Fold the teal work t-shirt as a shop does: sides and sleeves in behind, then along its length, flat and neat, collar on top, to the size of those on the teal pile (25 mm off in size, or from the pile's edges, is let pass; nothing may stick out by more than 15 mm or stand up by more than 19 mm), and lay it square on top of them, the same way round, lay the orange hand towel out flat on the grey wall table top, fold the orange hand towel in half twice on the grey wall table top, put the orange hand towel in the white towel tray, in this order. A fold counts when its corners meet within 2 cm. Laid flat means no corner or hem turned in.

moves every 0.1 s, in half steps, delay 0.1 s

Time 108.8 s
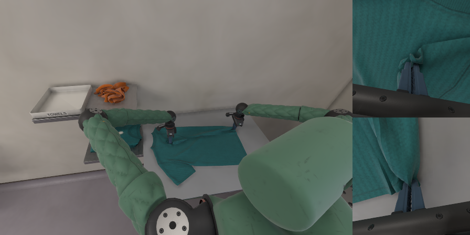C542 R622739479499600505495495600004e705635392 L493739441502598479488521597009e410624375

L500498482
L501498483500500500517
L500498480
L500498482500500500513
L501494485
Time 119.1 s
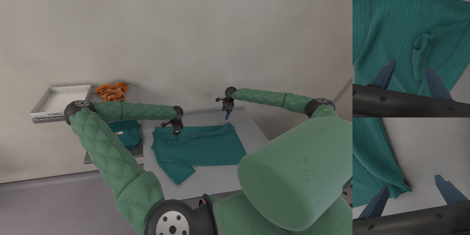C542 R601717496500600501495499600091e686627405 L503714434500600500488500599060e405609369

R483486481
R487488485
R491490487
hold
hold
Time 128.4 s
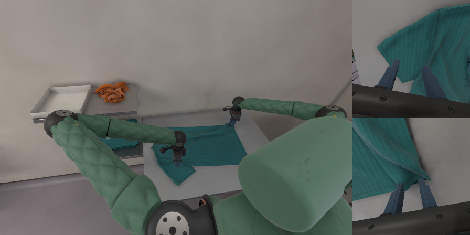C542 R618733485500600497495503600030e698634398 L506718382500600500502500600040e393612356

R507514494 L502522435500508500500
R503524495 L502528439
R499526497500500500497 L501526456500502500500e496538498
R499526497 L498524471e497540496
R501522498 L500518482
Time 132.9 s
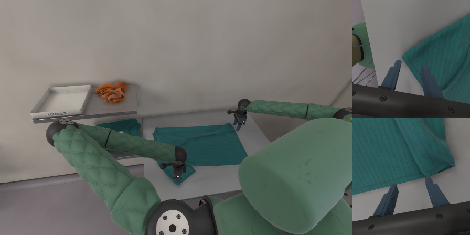C542 R619723464500600499493501600054e713628386 L506727366500600500506500600040e391622354

R502480417e528492473
R504482416e529494472
R506490417500498500500e526500473
R508494418500500500495e527502471
R510500414500500500500e528504469
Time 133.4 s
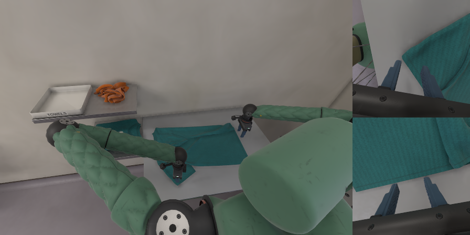C542 R621719443500600500492500600045e723625376 L506727367500600500506500600040e391621355

R510502414
R509504416
R511508417500500500495
R512514415
R510516418e519506474
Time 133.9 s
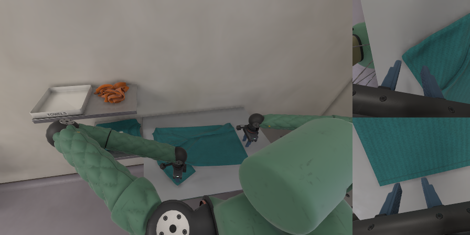C542 R624721421500600500492500600040e732628364 L506727367500600500506500600040e391621355

R509518429
R509518443
R506514459
R503510470498500499497
R501506483
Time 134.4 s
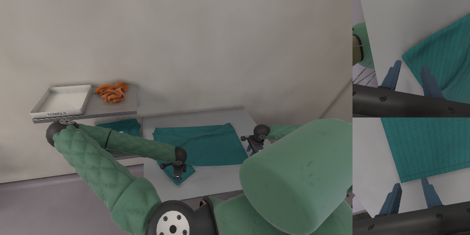C542 R626726406500600500492500600040e735629358 L506727367500600500506500600040e391621355

hold
hold
R499496497
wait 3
R500504500 L500506500
R502510501 L502512501
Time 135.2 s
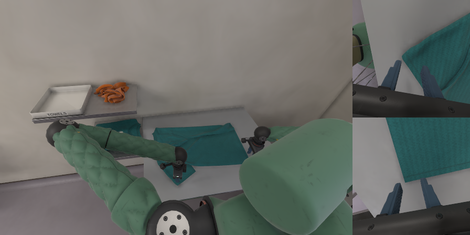C542 R626727405500600500492500600037e736630358 L506727367500600500506500600040e392622355

R503518504 L502520501
R505526504502500501503 L504526502
R505536504 L504536502
R504540502 L502542501
R502536501 L500538500e505538504
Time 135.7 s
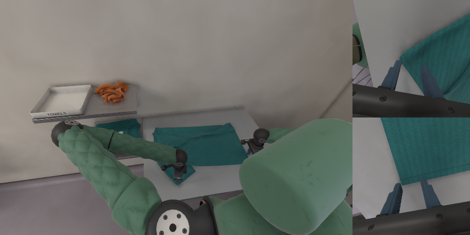C542 R628735406499600500492500600040e735633359 L507734368500600500506500600040e394627358

R499530497 L498532499e497550492
R497522496 L497524496500500500500e495540491
R496514498 L497516496
R498506499500500500497 L499508497500500500497
R499502497500500500496
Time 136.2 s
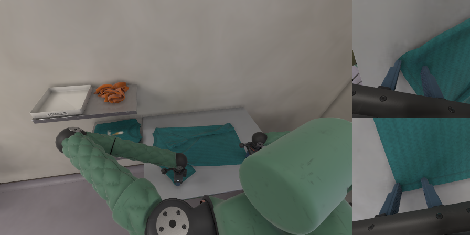C542 R628741407500600500492500600040e734635361 L507741368500600500506500600040e393635356

R499502497500500500509
hold
hold
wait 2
R500502500500500500495 L499504497500500500496
R500502500500500500490 L498504495500500500490
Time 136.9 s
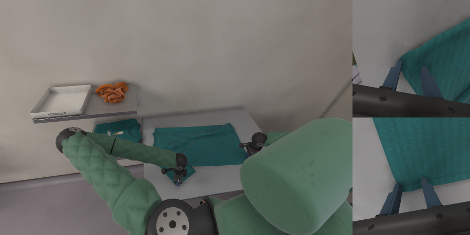C542 R628741407500600500492499600039e734635361 L507741368500600500506500600037e393635356

R500502500 L499504493
R497502501498500499493 L498504490500500500492
R499502502
R499502502500500500495 L497504492498500499495
L498504490
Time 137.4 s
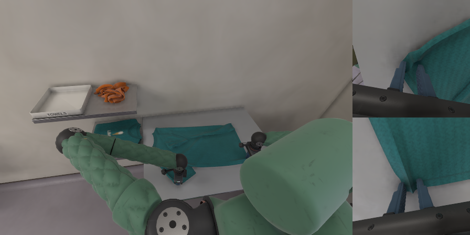C542 R628741408500600500492500600018e733635361 L507741367500600500507500600017e393635356

R500502500500500500494 L498504490500500500494
R499502502 L498504490
R499502502500500500496 L498504490500500500496
L498504490
R498502499 L498504490500500500495
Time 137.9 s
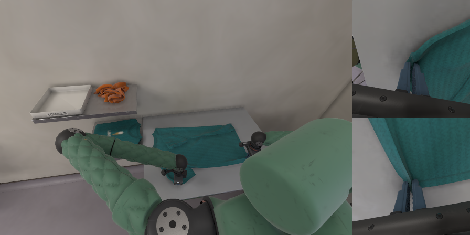C542 R628741408500600500492500600007e733635361 L507741365500600500507500600006e393636356

R499502502 L498504490
R499502502 L498504490
hold
hold
hold
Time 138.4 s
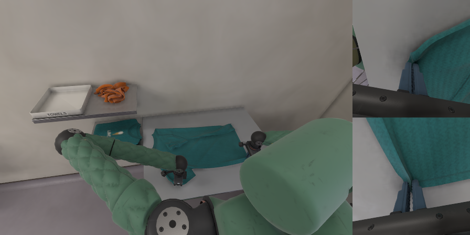C542 R628741409500600500492500600007e733635362 L507741364500600500507500600002e392636355

R498498499498500499500 L498498499496500500500
R499496502496500500500 L497490501494498499500
R498490504494500499495 L498480508494498499500
R498484504492500498500 L498468513492498498500
R497482505490500498500 L497458516489498499500
R498480508487500498500e484488525 L496454522487498498500
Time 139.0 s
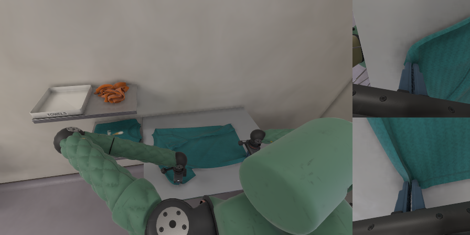C542 R628739410501600495492505600005e732634364 L507737367501600494505506600002e392631355

R498480508487500498500 L497452525487498498500e502464505
R498480510487500498500 L496454527487496498500e502466505
R496480509489500499500e486496520 L495452529489496499500e505468504
R497482507489498499500e483496523 L495456529489496499500
R498484508489498499500 L495456529489498499500
